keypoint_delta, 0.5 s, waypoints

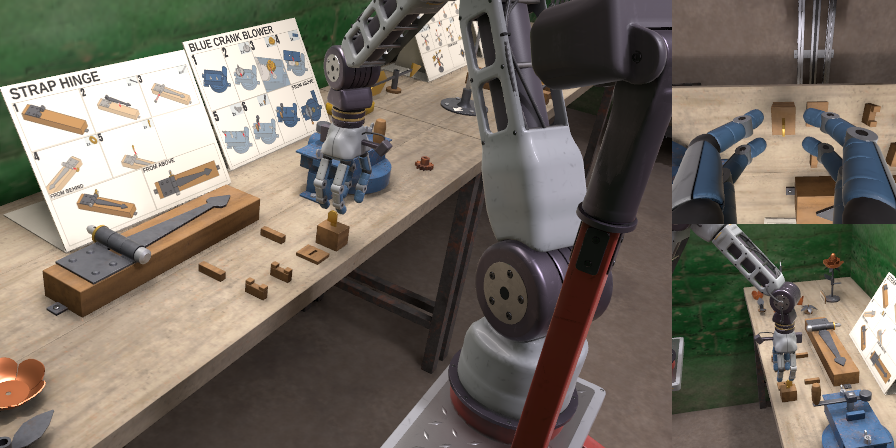R 76 592 1182, 5 100 -3, -54 -1 -84, 43, tips 19 -29 147, 18 29 147, -18 29 147, -18 -29 147. Base. Camera 695, 5 48 88, 99 -11 0

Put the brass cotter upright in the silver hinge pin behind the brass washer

R501515499499499496504500505t500504500i500496500m500496500r500504500 B500500500
